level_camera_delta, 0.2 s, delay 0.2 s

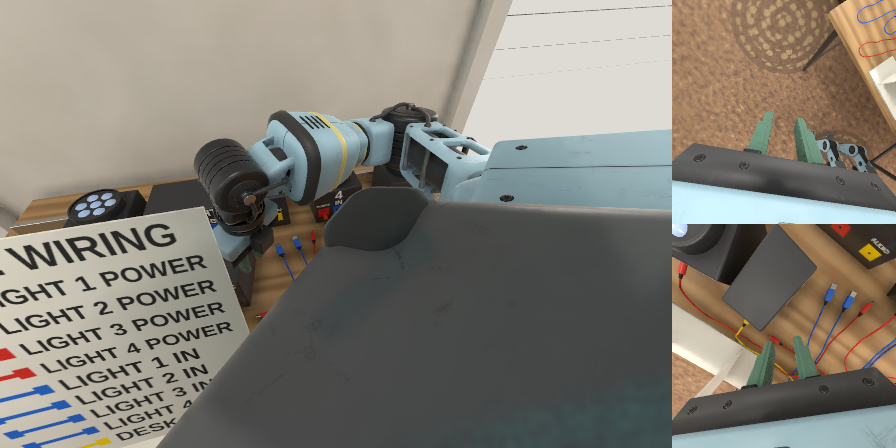R -156 410 282, -13 99 9, 48 -1 88, 27. L -465 234 -460, -29 94 18, 54 0 84, 30. Base. Head -58 48. Camera 566, 0 74 67, 100 0 0

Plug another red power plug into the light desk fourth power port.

R523545477502442508500 L500500500 B500500500
